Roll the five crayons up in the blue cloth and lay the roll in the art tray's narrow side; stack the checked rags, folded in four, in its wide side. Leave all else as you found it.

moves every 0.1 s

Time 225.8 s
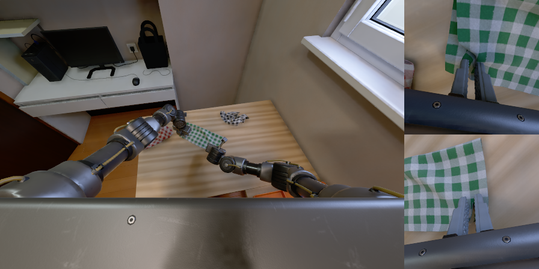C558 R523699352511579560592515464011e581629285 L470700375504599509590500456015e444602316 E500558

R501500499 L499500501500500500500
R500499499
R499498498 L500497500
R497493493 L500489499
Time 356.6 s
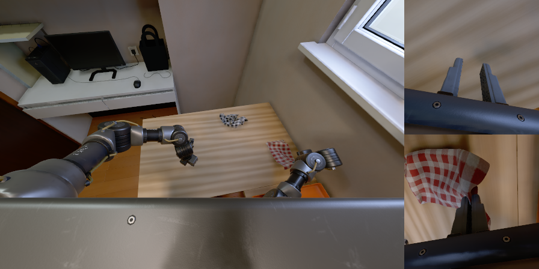C558 R633684318503597524519523405003e571640260 L481696324504600507585500448028e422603315 E500558

hold
hold
hold
hold
hold
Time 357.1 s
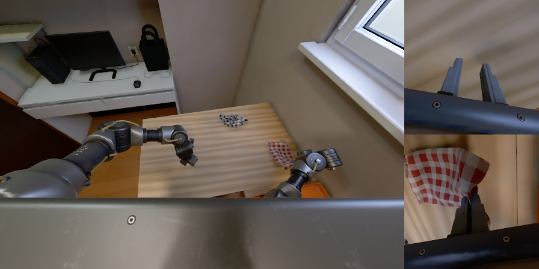C558 R633684318503597524519523405003e571640260 L481696324504600506585500448028e422603315 E500558

R501498491500500499500
R502496479500500498500
R504495462500501497500
R506494452499501497500
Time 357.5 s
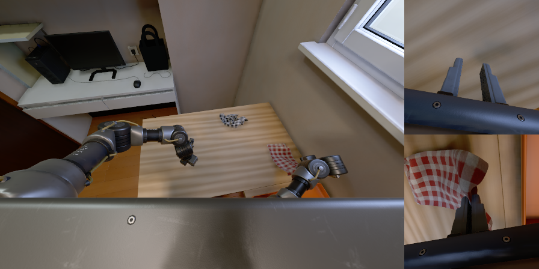C558 R634683307506597524519522404003e569641255 L481696324504600506585500448028e422603315 E500558

R507494446499500497500
R507496446499500497500
R507499448497501498500
R507501453496501498500
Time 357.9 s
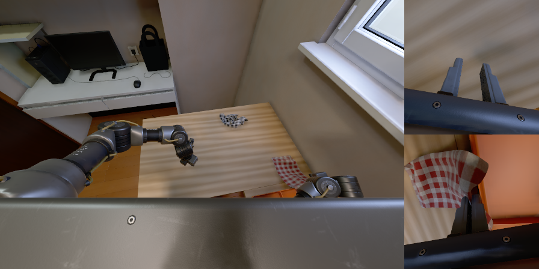C558 R637681286509597521519519404003e563642247 L481696324504600506585500448028e422603315 E500558

R508502453495500498500
R508503453496500498500
R508504453495500499500
R507505454495501499500
